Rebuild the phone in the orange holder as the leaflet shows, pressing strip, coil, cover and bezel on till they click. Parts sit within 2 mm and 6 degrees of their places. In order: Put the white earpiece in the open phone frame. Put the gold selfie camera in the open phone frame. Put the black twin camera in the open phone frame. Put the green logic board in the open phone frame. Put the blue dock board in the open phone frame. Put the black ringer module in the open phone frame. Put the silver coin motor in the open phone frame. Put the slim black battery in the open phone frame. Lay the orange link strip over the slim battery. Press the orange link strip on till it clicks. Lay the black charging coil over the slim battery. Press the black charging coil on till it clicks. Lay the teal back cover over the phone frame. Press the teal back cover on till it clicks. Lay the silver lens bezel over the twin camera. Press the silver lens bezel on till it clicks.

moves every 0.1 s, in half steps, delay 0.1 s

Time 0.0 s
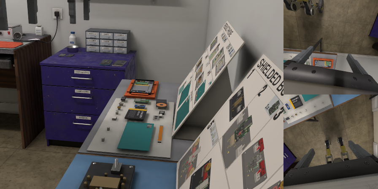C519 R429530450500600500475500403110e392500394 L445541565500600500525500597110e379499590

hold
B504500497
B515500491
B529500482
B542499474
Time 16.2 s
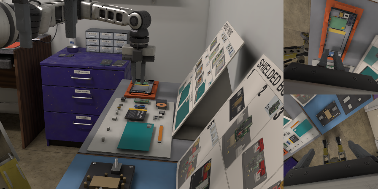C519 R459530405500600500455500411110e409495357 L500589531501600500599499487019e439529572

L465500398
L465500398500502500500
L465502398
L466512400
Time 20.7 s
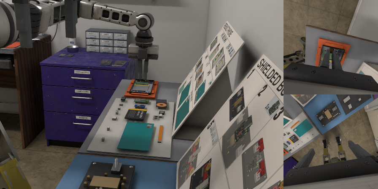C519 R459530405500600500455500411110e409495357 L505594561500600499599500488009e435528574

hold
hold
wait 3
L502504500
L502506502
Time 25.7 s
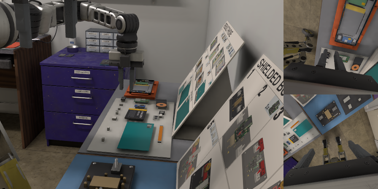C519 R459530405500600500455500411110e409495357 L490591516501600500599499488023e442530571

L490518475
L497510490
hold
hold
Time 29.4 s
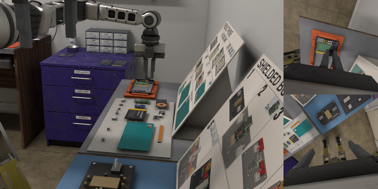C519 R459530405500600500455500411110e409495358 L511591556500600499599500488013e441530572

L505510509
L500504502
hold
hold
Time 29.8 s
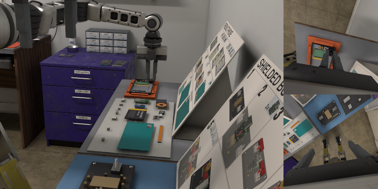C519 R459530405500600500455500411110e409495358 L513593559500600499599500488013e442530571

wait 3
L500504500
L502508500
hold
hold
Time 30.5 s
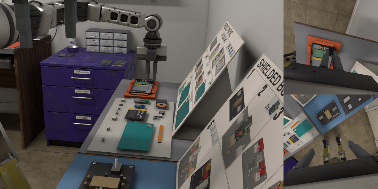C519 R459530405500600500455500411110e409495358 L513594559500600499599500488013e442530571

hold
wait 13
L498500498502498500500
hold
L500500500502500500500
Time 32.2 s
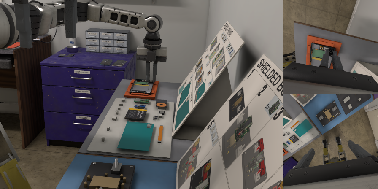C519 R459530405500600500455500411110e409495358 L513594559500600500599500489013e442530571

L500502500
hold
hold
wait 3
L500500500500500500515
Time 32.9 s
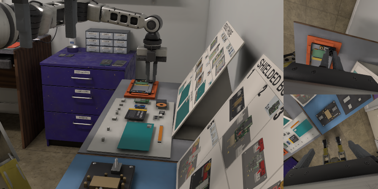C519 R459530405500600500455500411110e409495358 L513595559500600501599500489013e442530571

L500500500500500500506
hold
hold
hold
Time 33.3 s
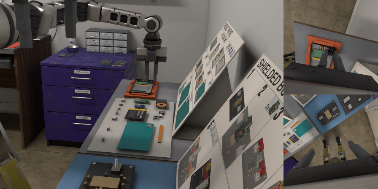C519 R459530405500600500455500411110e409495358 L513595559500600501599500489019e442530571

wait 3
L500486498
L499474490500500500539
L492472459
L486480427
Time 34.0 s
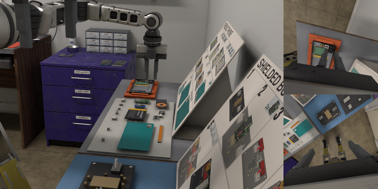C519 R459530405500600500455500411110e409495358 L513591557500600501599500489036e442530571

L484490411
L483496407
L483500407
L481500408498500500500
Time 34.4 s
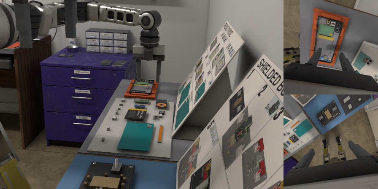C519 R459530405500600500455500411110e409495358 L509589537501600501599499489058e444531570

L481500408
L484500411498500502500
L485512419
L485526433
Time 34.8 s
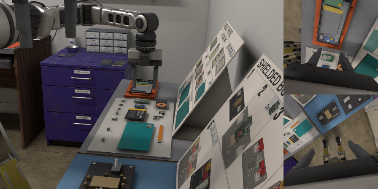C519 R459530405500600500455500411110e409495358 L506589518500600500599500489058e451533567

L490526455
L497520476
L499512490
hold
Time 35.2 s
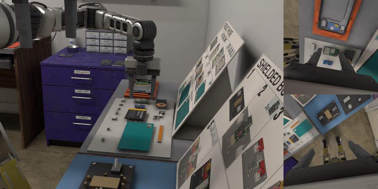C519 R459530405500600500455500411110e409495358 L504594509500600500599500489058e457536564

hold
hold
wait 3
L502508500500500498500
L502514500
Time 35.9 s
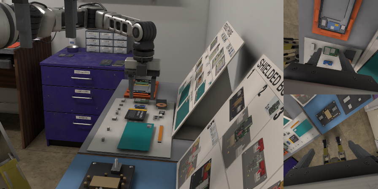C519 R459530405500600500455500411110e409495358 L504594509500600500599500489058e457536564

L500510500
hold
L500500500
L500500500500502500460
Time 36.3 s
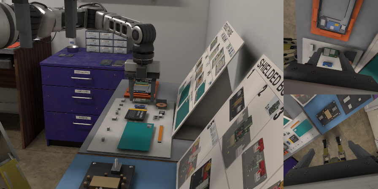C519 R459530405500600500455500411110e409495358 L504596509501600500599499489058e457536564

L500500500500502500460
L500500500500500500460
L500500500500500500490
L500500500500500500490
L500500500500500500490
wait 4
L500486502
L501472510
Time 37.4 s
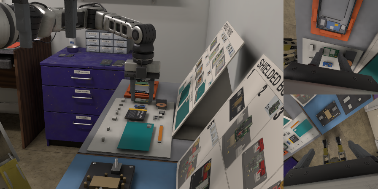C519 R459530405500600500455500411110e409495358 L504596509501600500599499488048e457536564

L500466546
L500470585
L501480605498498500500
L503494609
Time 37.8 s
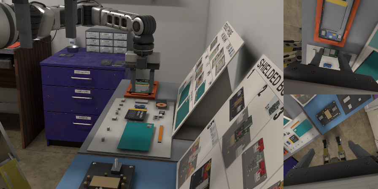C519 R459530405500600500455500411110e409495358 L504590519501600500599499488048e450533568

L503502611
L501504609
L500510599
L500516583e477496507
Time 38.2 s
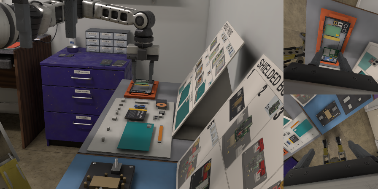C519 R459530405500600500455500411110e409495358 L504589543500600499599499489048e438527572

L499520553
L500518526
L499510510
hold
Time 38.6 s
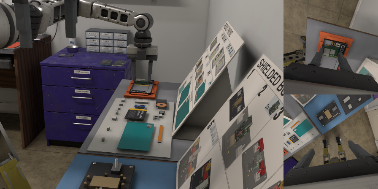C519 R459530405500600500455500411110e409495358 L504593556500600499599499489048e435526573

hold
hold
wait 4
L500504500
L500508500
